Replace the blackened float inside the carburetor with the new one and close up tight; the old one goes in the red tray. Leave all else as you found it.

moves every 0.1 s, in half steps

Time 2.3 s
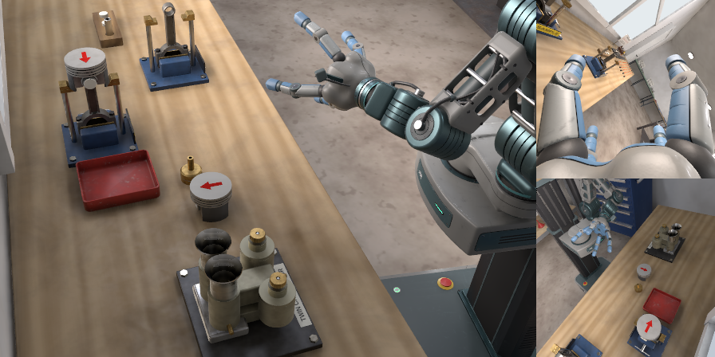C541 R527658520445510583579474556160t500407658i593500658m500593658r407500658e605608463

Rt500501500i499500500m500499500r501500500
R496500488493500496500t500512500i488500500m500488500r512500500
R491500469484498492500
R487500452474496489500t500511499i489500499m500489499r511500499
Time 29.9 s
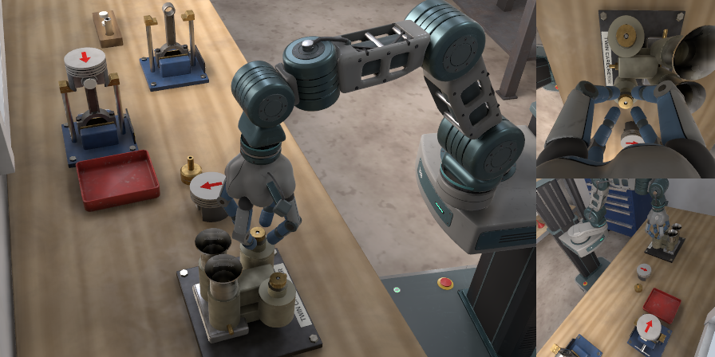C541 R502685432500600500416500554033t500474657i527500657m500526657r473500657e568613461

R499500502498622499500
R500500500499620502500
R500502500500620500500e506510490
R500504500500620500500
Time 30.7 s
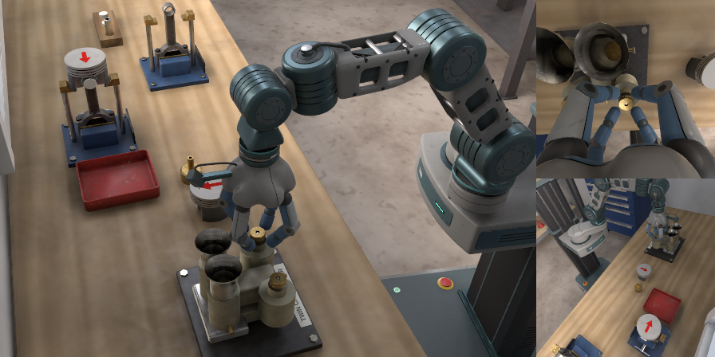C541 R502686432500600500551500586033t500474657i527500657m500526657r473500657e569616458

hold
hold
Rt500505500i496500500m500495500r504500500
hold
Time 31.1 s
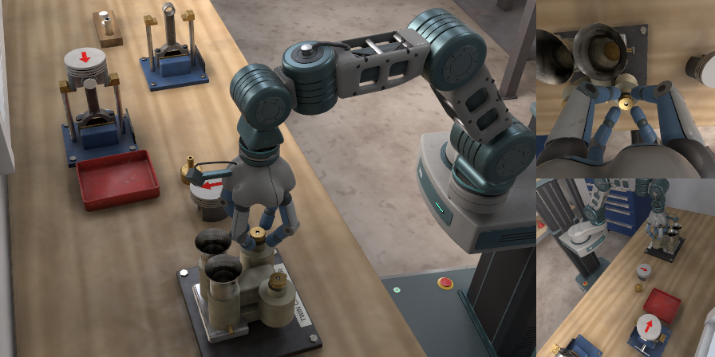C541 R502686432500600500552500586028t500477658i525500657m500524657r475500657e569616458

Rt500505500i496500500m500495500r504500500
Rt500505500i495500500m500495500r504500500
Rt500505500m500495500r504500500
Rt500500499i495500500m500500499r504500500
Rt500499499i501500500m500501499r502500500
Rt500508497i491500496m500489495r508500496
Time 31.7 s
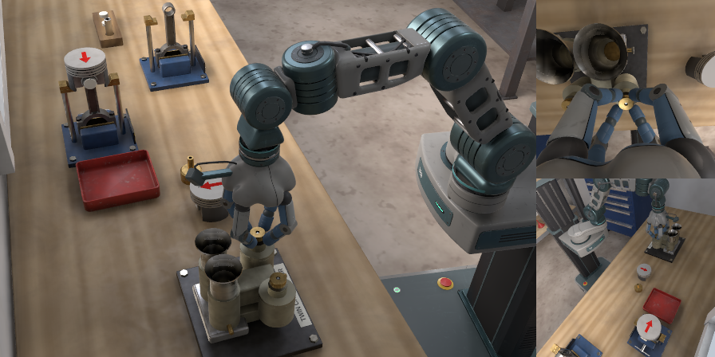C541 R502686432500600500551500586023t500480657i521500658m500522658r479500658e569616458

Rt500514494i482500490m500479490r516500491
Rt500518491i475500486m500474486r523500486
R502500501500494500500r522500487
R502500501500456500500i477500487
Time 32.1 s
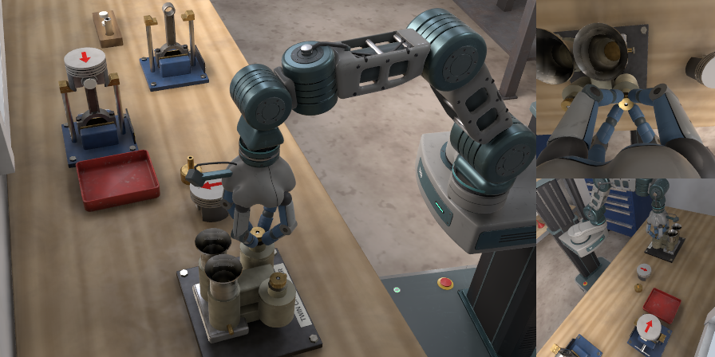C541 R502686432500600500550500587018t500482657i519500657m500520657r481500656e569616458

R500500500500414500500t500516492r521500488
R500500500500392500500
R500500500500388500500
R500500500500388500500e501498503
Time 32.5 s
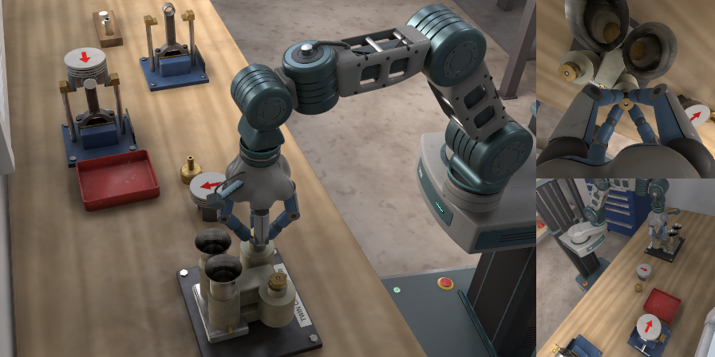C541 R502686432500600500481500598018t500482657i519500657m500520657r481500656e568615459

R500500500500388500500
R500500500500390500500
R500500500500390500500
R498500499500388500500
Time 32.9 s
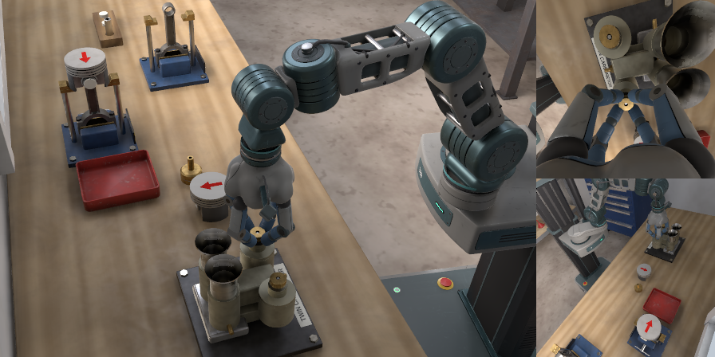C541 R502686432499600500416499554018t500482657i519500657m500520657r481500656e568614460

R498500499500388500500
R498500499500388500500
R498500499500388500500e496500502
R498500499500388500500
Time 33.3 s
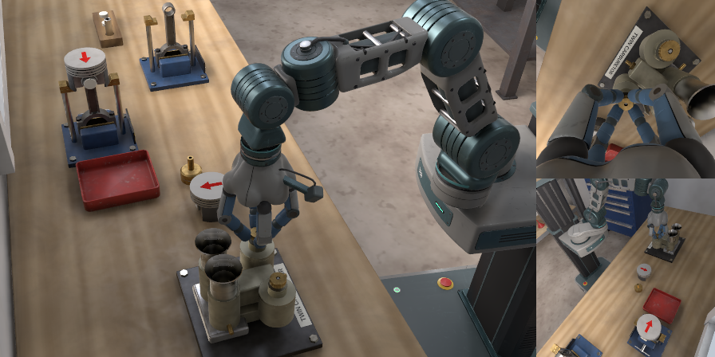C541 R502686432500600500403500475018t500482657i519500657m500519657r481500656e567613462

R498500499500390500500
R498500499500390500500
R499500497502388501500
R499500497502388501500
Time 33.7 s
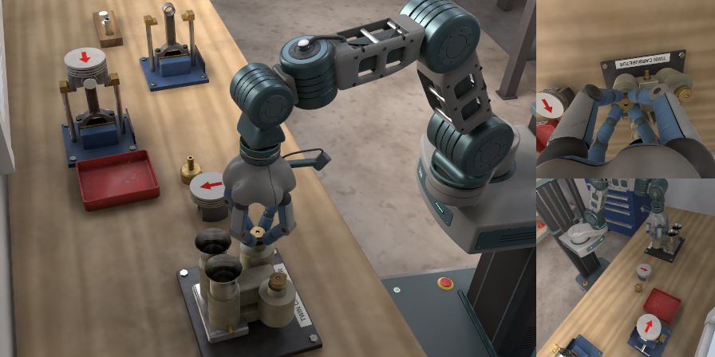C541 R502686433500600500452500412018t500482657i519500657m500519657r481500656e566612464

R499500497500388500500
R499500497500388500500
R501500498500388500500e497498505
R501500498500390500500t500517491i478500488r520500489
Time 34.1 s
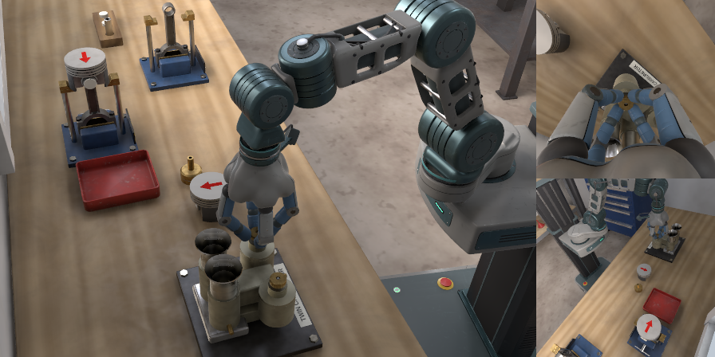C541 R502686433500600500532500405018t500482657i519500657m500519657r481500656e565611466

R501500498500390500500
R501500498500388500500
R501500498500388500500
R501500498500388500500
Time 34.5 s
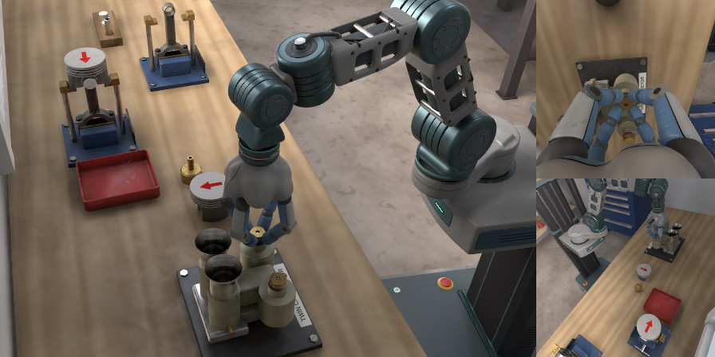C541 R502686432500600500591500458018t500482657i519500657m500519657r481500656e563610468

R501500498500396500500
R503500499500434500500
hold
R503500499500496500500
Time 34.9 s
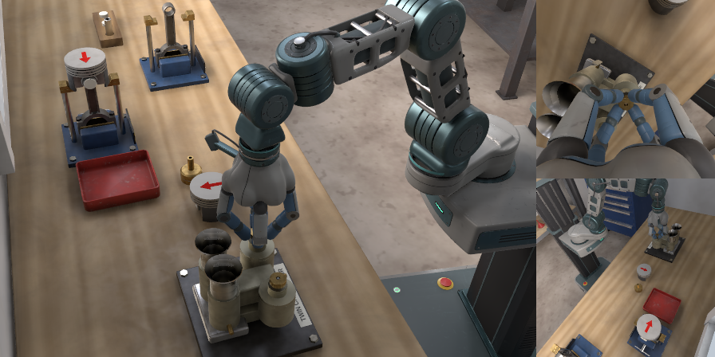C541 R502686432500600500600500507018t500482657i519500657m500519657r481500656e562610470

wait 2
R503498499t500513493i483500491m500481490r515500492
R503496499t500505498i494500498m500493497r505500498
Rt500499500i501500500m500501500r499500500
R500494500t500497500i503500500m500503500r497500500
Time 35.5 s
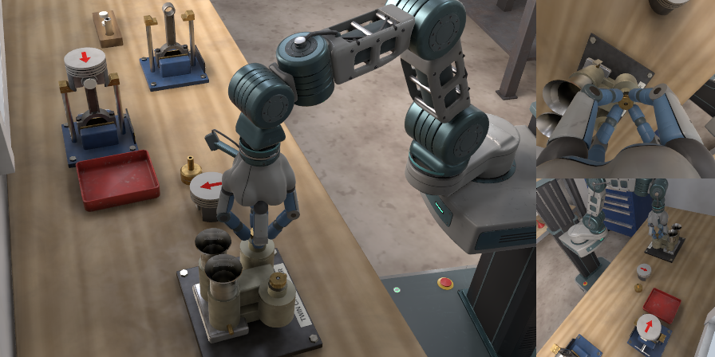C541 R502686432500600500600500507022t500480658i521500658m500521657r480500657e563610470

R500494500t500496500i505500500m500505500r495500500
R500494500500510500500t500494499i506500499m500506499r493500500
R502496501500550500500t500495500i504500500m500504500r496500501e509500489
R500498500500594500500
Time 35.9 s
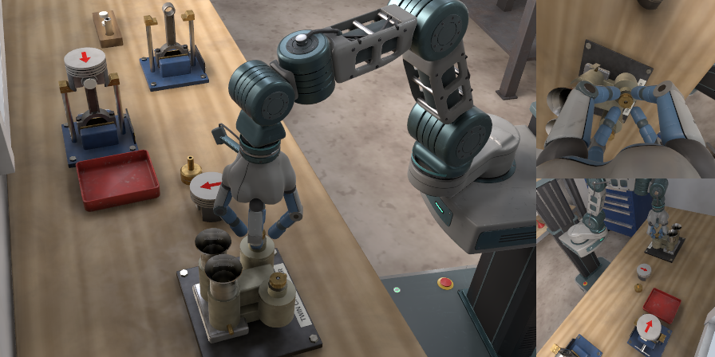C541 R502685432500600500599500483033t500474657i526500657m500526657r474500657e563610469

R500500500500616500500
R499500502500620500500
R499500502500620500500
R500500500500620500500
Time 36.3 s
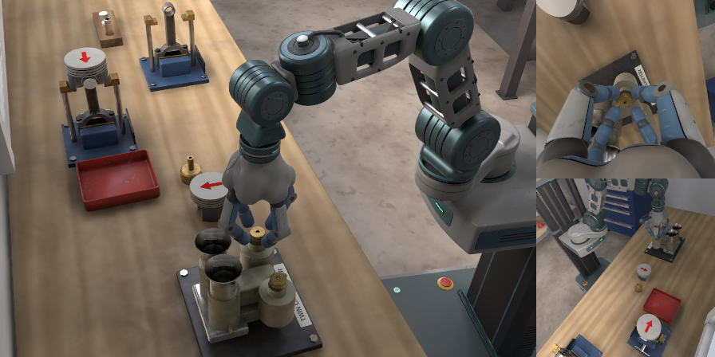C541 R502685432500600500550500413033t500474657i527500657m500526657r474500658e565611467

R500500500500622500500
R500500500500622500500e509506485
R500500500500620500500
R501500498500620500500r499500500
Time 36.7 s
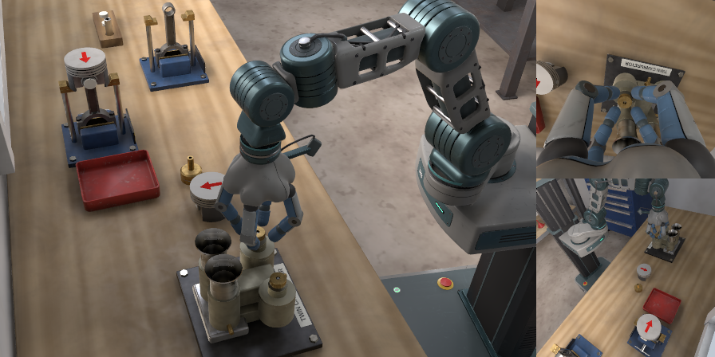C541 R502685432500600500464500407033t500474657i527500657m500526657r474500658e566612464

R499498502500620500500
R499498502500620500500
R500500500500620500500
R500500500500620500500
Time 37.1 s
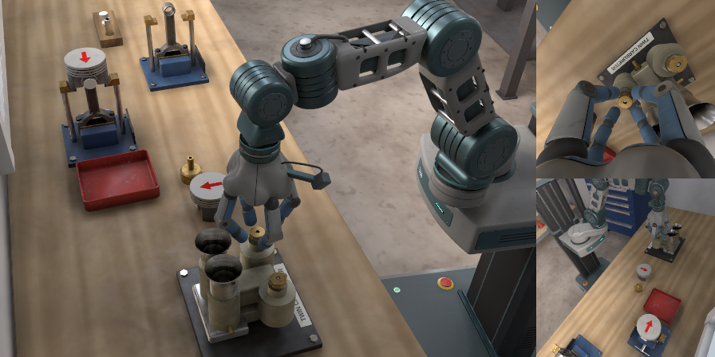C541 R502685432500600500405500469033t500474657i527500657m500526657r473500658e567613462

R502500501500620500500
R500500500499620502500
R500500500499620502500e506508490
R500500500500620500500
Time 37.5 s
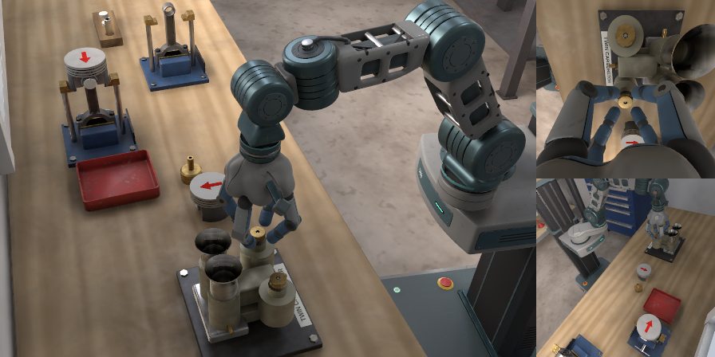C541 R502685432500600500416500554033t500474657i527500657m500526657r473500658e568614461

R500500500500620500500
R499500502500620500500
R502502501499620502500
R500504500499620502500
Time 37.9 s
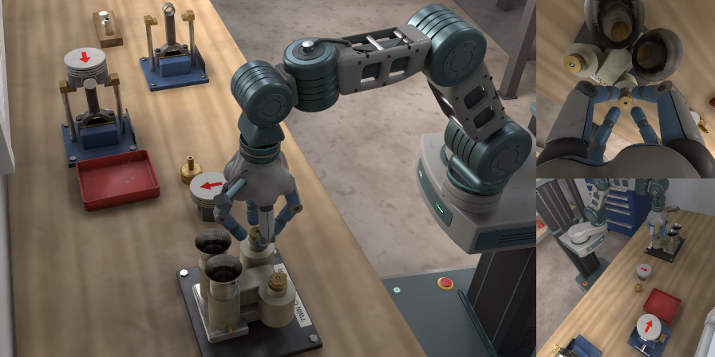C541 R502685432500600500489500599033t500474657i527500657m500526657r473500658e569615459

R500504500500622500500
R499504502500614500500
R500504500500570500500
R501500498500526500500
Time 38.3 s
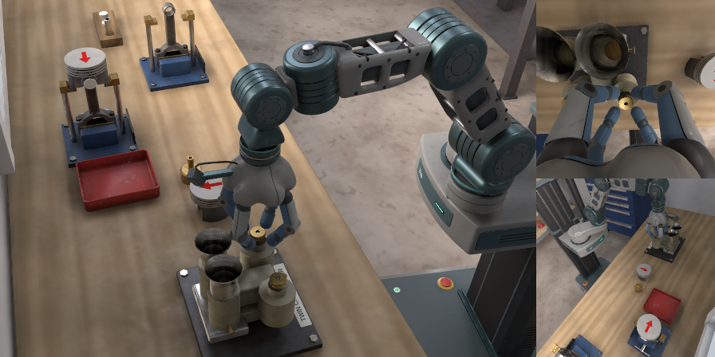C541 R502686432500600500551500586033t500474657i527500657m500526657r473500658e569616459

R500500500
hold
Rt500505500i495500500m500496500r505500500
hold
Rt500505500i495500500m500496500r505500500
